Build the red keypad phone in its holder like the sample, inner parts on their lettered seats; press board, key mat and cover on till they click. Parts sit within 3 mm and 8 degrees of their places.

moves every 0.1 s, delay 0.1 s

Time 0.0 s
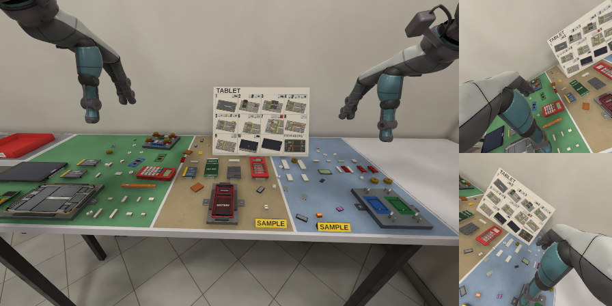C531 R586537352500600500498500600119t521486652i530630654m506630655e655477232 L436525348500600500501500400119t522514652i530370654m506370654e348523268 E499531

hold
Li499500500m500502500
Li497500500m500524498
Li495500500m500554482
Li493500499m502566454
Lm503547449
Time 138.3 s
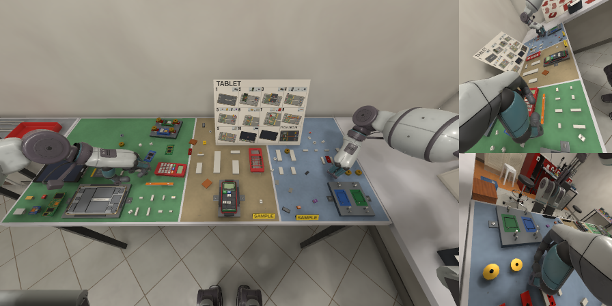C553 R619665349500600500434500425001t524541634i528569636m509554591e660563278 L417637326500600500410500456012t524465633i526419635m509446592e330542232 E500553

Rt500505498m500500496
R500499500m500500496
R500491500m500500496
R499481500m500500496
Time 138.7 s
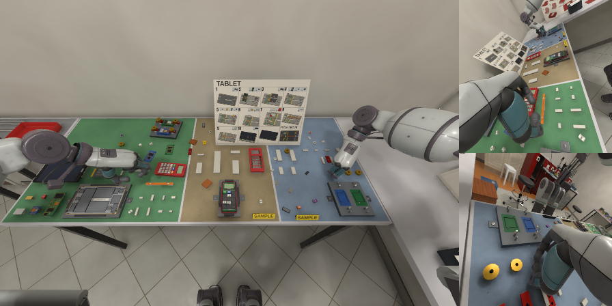C553 R619664349500600500434500425000t524541634i528569636m509554586e660562277 L417637326500600500410500456012t524465633i526419635m509446592e330542232 E500553

R491470498500502500500
R480466494500505500500m500501497e507486491
R462475490500509500500e506489492
R448488487500512500500e503496495
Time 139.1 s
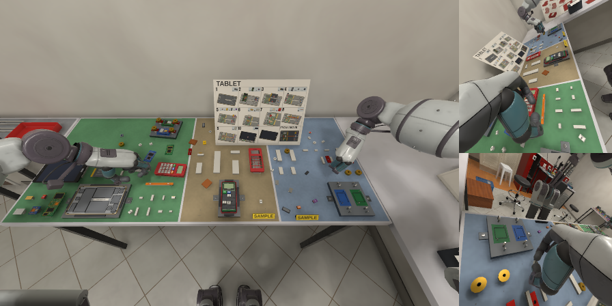C553 R611652348501600501429501430001t524541634i528569636m509555582e663558274 L417637326500600500410501456012t524465633i526419635m509446592e330542232 E500553

R439499484499513501500e501502497
R438500485500514501500e500503499
R438501484500514501500e499504501
R438500484500514502500e498505503
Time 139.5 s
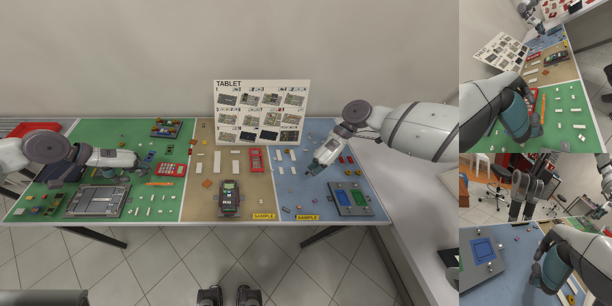C553 R589651342502600500418502443001t524541634i528569636m509555582e663558273 L417637326500600500410500456012t524465633i526419635m509446592e330542232 E500553

R437500484500514502500e496506506
R437501485500514502500e494507509
R437500485500514501500e493508512
R437500485500515501500e491508514
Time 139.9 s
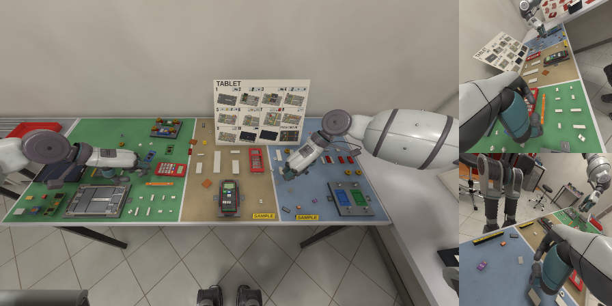C553 R559651335501600500407501463001t524541634i528569636m509555582e660561278 L417637326500600500410500456012t524465633i526419635m509446592e330542232 E500553

R438501484500515501500e489510517
R437500484501514502500e486510520
R437502483501514502500e483513524
R437500485501514501500e479514527
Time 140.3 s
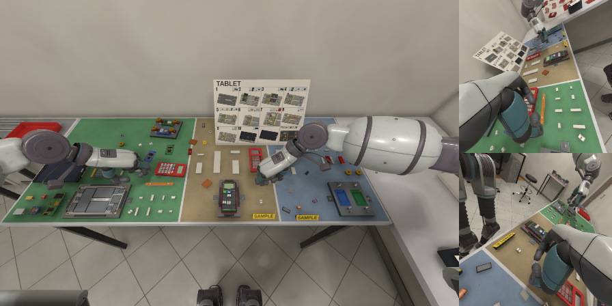C553 R534651328501600500401501483001t524541634i528569636m509555582e654565287 L417637326500600500410500456012t524465633i526419635m509446592e330542232 E500553

R437500485500514501500e474517529
R438500485501514501500
R443502485501513501500
R450503487501511501500
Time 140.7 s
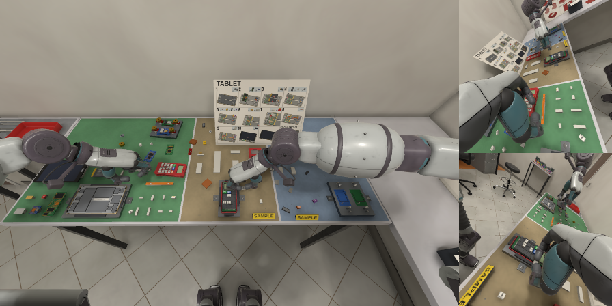C553 R511651323501600500400501500001t524541634i528569636m509555582e646571296 L417637326500600500410500456012t524465633i526419635m509446592e330542232 E500553

R463505492501508502500 L500499500
R476508495501505501500
R489510497500503501500
R495509499
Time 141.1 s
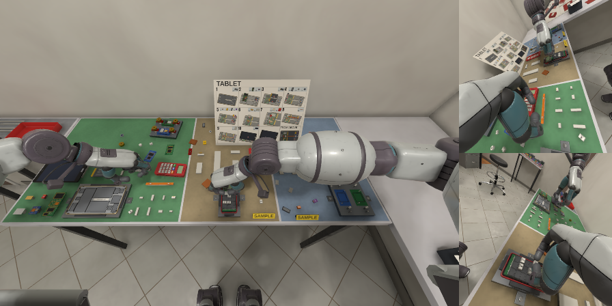C553 R497654319500600500401500511001t524541634i528569636m509555582e635582303 L417637326500600500410500456012t524465633i526419635m509446592e330542232 E500553

R499507500
R500504500
hold
hold
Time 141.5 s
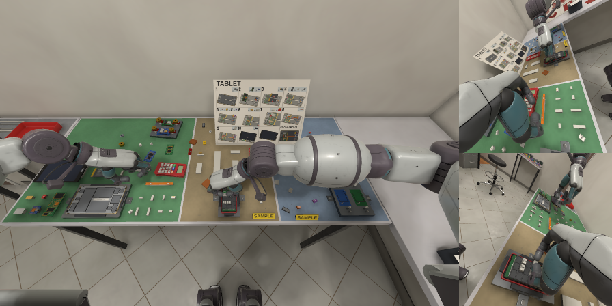C553 R497656319500600500401500511001t524541634i528569636m509555582e635583303 L417637326500600500410500456012t524465633i526419635m509446592e330542232 E500553

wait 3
R499504501
R499507501500501500500
R499507501
R499505500
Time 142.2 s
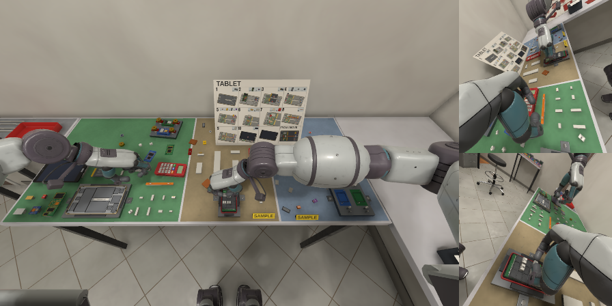C553 R497658319500600500401500512001t524541634i528569636m509555582e634584302 L417637326500600500410500456012t524465633i526419635m509446592e330542232 E500553

hold
hold
R500500500
hold
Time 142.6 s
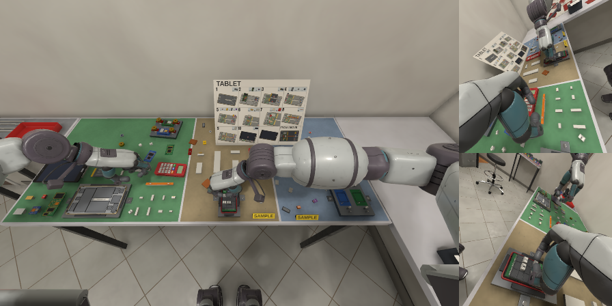C553 R497659319500600500401500512001t524541634i527569636m509555582e634585302 L417637326500600500410500456012t524465633i526419635m509446592e330542232 E500553

hold
Rt501504499i501495497m500501499
hold
hold
hold
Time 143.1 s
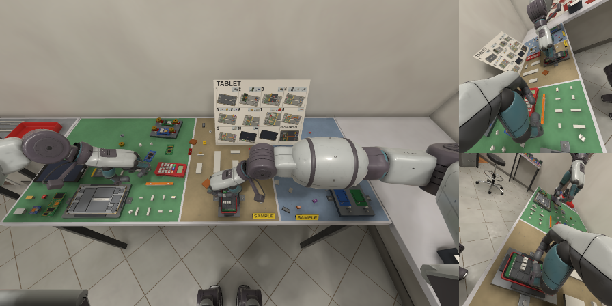C553 R497658319500600500401500512001t524541634i528569636m509556581e634584302 L417637326500600500410500456012t524465633i526419635m509446592e330542232 E500553

hold
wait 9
Rt500502499i500497498
R500501500500499500500t501500500i500499500
Rt500499500i500501500
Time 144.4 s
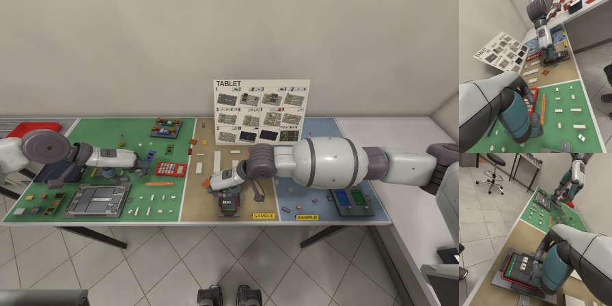C553 R497658319500600500401500512001t524540634i527569636m509556581e634584303 L417637326500600500410500456012t524465633i526419635m509446592e330542232 E500553

R501499500t500499500
R503492501t500498500i500502500e503492502
R508485503t500498500i500503500m500500501
R525484509t500496500i499508500m500499506
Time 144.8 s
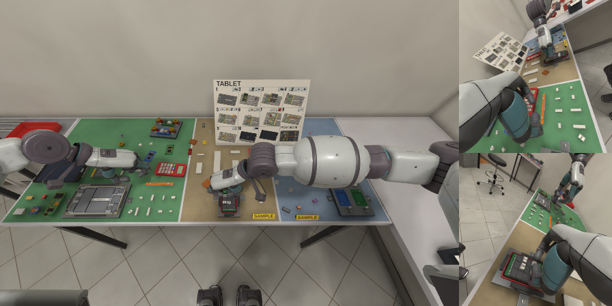C553 R498655320500600500401500511004t524539634i528571636m509556581e635581303 L417637326500600500410500455012t524465633i526419635m509446592e330542232 E500553

R543488515t500493500i499510499m500500507
R555494518500501500500t500492500i498510499m500500507
R560498520t500496500m500499506
R561501521m500499505e532474467
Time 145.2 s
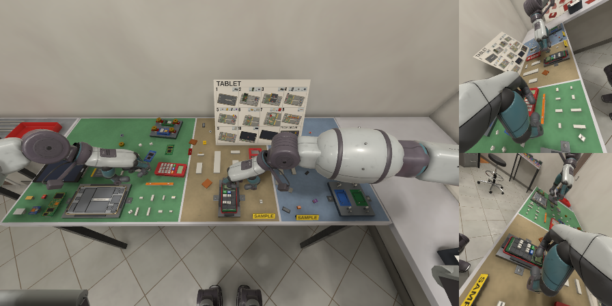C553 R519652327500600501401499512017t524531634i526582635m509555590e649571291 L417637326500600500410501456012t524465633i526419635m509446592e330542232 E500553

R561500521t500502500e528475467
R560500521e525479467
R561500521e521483468
R561500521e518486471
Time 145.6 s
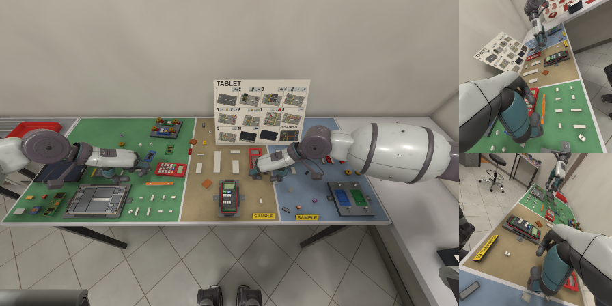C553 R544652336499600501401499512015t524533634i526583635m509554593e661562277 L417637326501600500410501456012t524465633i526419635m509446592e330542232 E500553

R561500521500501499500e515488473
R561501521e513490476
R561500521e510491479
R561500521e508492482
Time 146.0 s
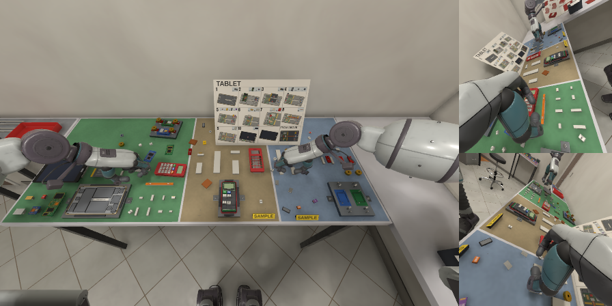C553 R570652344500600501401500513015t524533634i526583635m509554593e666557266 L417637326500600500410500455012t524465633i526419635m509446592e330542232 E500553

R561499521500501500500e506493485
R560501521e504496490
R560502520e503497493
R560500522e501498497
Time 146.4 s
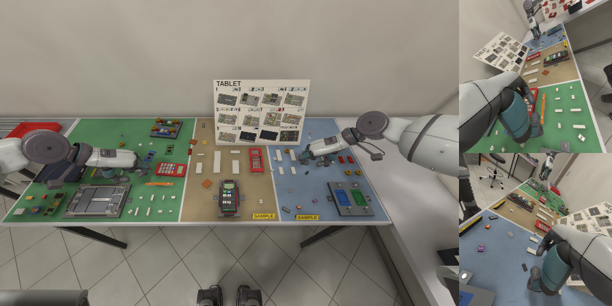C553 R595652353499600500401499514015t524533634i526583635m509554593e668555261 L417637326500600500410500456012t524465633i526419635m509446592e330542232 E500553

R559499526e499500503
R551500535500501499500e494505516
R541502545e488509529
R525500556e481512542
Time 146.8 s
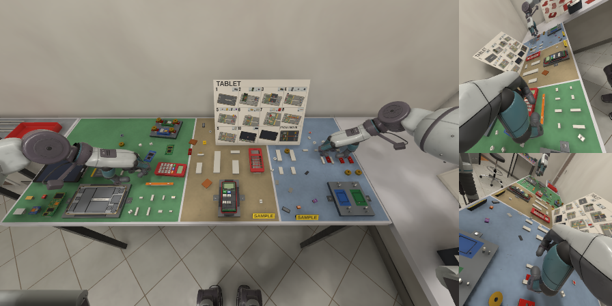C553 R617652367499600501401499515015t524533634i526583635m509554593e666557267 L417637326500600500410500456012t524465633i526419635m509446592e330542233 E500553

R512500562e475514551
R502501565e469515556
R499499566500501498500e463513558
R497498566e456511560
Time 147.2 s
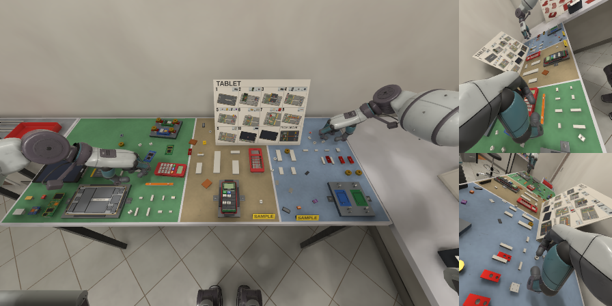C553 R621652393499600500401499515015t524533634i526583635m509554593e654563288 L417637326500600500410500455012t524465633i526419635m509446592e330542232 E500553

R496499565e449510561
R491502558e446509558
R486501553e443507554
R477499544501501498500e446504545
